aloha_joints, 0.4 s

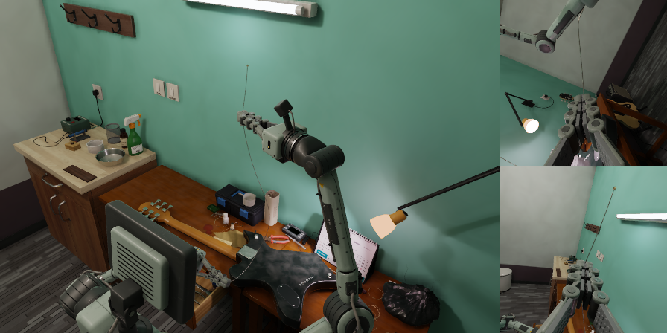R joints 116 31 -35 80 -66 67 2, 440 -29 1459, 26 97 0, 97 -26 2, 0. L joints 19 44 -19 131 -61 50 -103, 392 0 923, 0 -100 1, -58 -1 -81, 0. Torso joints 235. Camera -167 -493 1788, 69 51 -52, 60 -80 3
[0.326, 0.767, -0.338, 2.286, -1.073, 0.876, -1.796, 0.00, 2.020, 0.544, -0.606, 1.393, -1.149, 1.172, 0.043, 0.00, 0.235]

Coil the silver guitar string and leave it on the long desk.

[0.223, 0.733, -0.323, 2.304, -1.121, 0.897, -2.034, 0.19, 2.045, 0.545, -0.608, 1.394, -1.148, 1.175, 0.083, 0.00, 0.235]
